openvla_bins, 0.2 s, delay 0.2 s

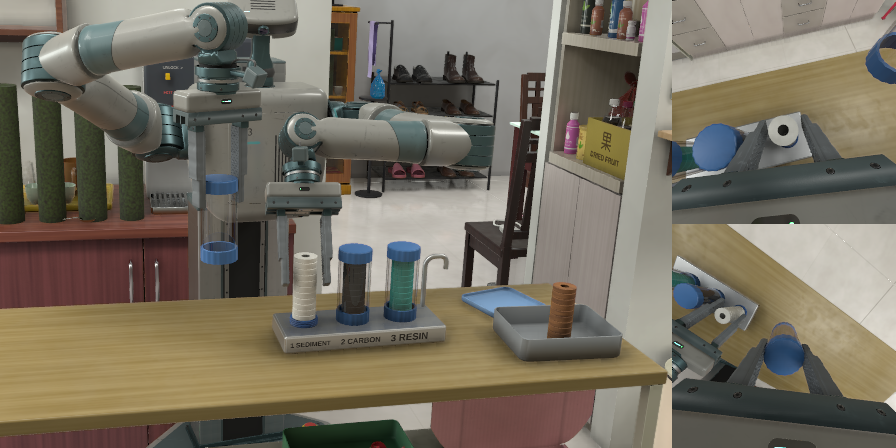R -183 -43 1325, -3 96 28, -78 15 -61, 57. L -51 92 1440, 5 96 -27, -99 0 -16, 58. Camera 607, 4 -96 -28

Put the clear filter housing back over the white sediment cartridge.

128 128 128 128 128 128 94 128 114 132 128 128 128 116
